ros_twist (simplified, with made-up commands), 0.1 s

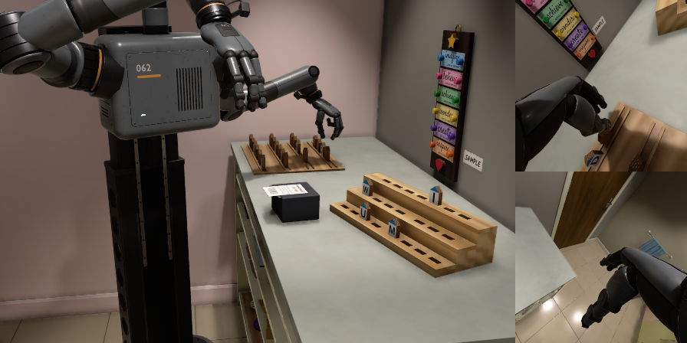R 505 -21 1240, 0 0 -100, 100 0 0, 96, tips 17 -13 122, 29 106 123, 6 107 125, -18 107 121. L -128 708 941, 1 -1 -100, -79 -62 0, 21, tips 16 -28 124, 25 -66 125, 6 -65 125, -13 -40 66. Base. Camera 1330 -487 1400, -81 50 -30, 52 85 -1

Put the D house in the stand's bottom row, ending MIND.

right_twist: {linear: {x: 0.000, y: 0.000, z: 0.000}, angular: {x: 0.00, y: 0.00, z: 0.00}}
right_gripper: {position: 0.096}
right_thumb: {thumb_x: 0.000, thumb_y: 0.000, thumb_z: 0.000}
right_index: {index_x: 0.000, index_y: 0.000, index_z: 0.000}
right_middle: {middle_x: 0.000, middle_y: 0.000, middle_z: 0.000}
right_ring: {ring_x: 0.000, ring_y: 0.000, ring_z: 0.000}
left_twist: {linear: {x: -0.221, y: 0.126, z: -0.044}, angular: {x: -0.02, y: 0.00, z: 1.11}}
left_gripper: {position: 0.021}
left_thumb: {thumb_x: 0.000, thumb_y: 0.000, thumb_z: 0.000}
left_index: {index_x: 0.000, index_y: 0.000, index_z: 0.000}
left_middle: {middle_x: 0.000, middle_y: 0.000, middle_z: 0.000}
left_ring: {ring_x: 0.000, ring_y: 0.000, ring_z: 0.000}
cmd_vel: {linear: {x: 0.000, y: 0.000}, angular: {z: 0.00}}
